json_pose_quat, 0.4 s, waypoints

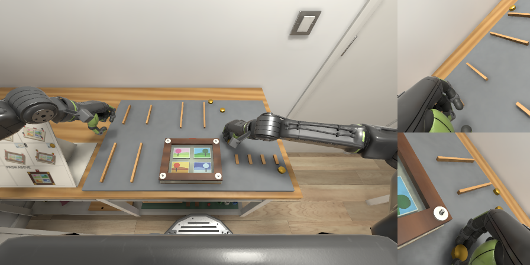R 441 -135 29, -2 -1 -100, 87 49 -2, 19, tips 15 30 124, 24 64 125, 6 64 126, -10 40 65, -21 39 58. L 439 326 135, -1 0 -100, -97 25 1, 14, tips 17 -26 106, 17 -67 108, 6 -44 74, -10 -40 66, -21 -39 60. Base. Head 0 54. Camera 95 1 570, 59 0 -81, 0 -100 0
{"right": {"position": [0.441, -0.135, 0.029], "rotation": [0.004, -0.506, -0.863, 0.009], "gripper": 0.019, "thumb": [0.015, 0.030, 0.124], "index": [0.024, 0.064, 0.125], "middle": [0.006, 0.064, 0.126], "ring": [-0.010, 0.040, 0.065], "little": [-0.021, 0.039, 0.058]}, "left": {"position": [0.439, 0.326, 0.135], "rotation": [0.003, 0.611, -0.792, -0.001], "gripper": 0.014, "thumb": [0.017, -0.026, 0.106], "index": [0.017, -0.067, 0.108], "middle": [0.006, -0.044, 0.074], "ring": [-0.010, -0.040, 0.066], "little": [-0.021, -0.039, 0.060]}, "base": [0.000, 0.000, 0.000], "head": [-0.003, 0.942]}

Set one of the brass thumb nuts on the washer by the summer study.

{"right": {"position": [0.433, -0.105, 0.080], "rotation": [0.005, -0.438, -0.899, 0.006], "gripper": 0.004, "thumb": [0.016, 0.041, 0.122], "index": [0.023, 0.059, 0.124], "middle": [0.006, 0.058, 0.123], "ring": [-0.010, 0.040, 0.061], "little": [-0.020, 0.039, 0.055]}, "head": [0.000, 0.941]}
